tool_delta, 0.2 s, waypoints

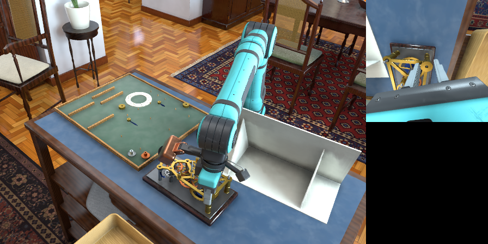R 99 721 600, 1 100 0, -36 1 -93, 35. Base. Camera 820, 2 61 79, 100 -3 0

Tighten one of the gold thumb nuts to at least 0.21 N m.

R501500500499500382500 B500500500
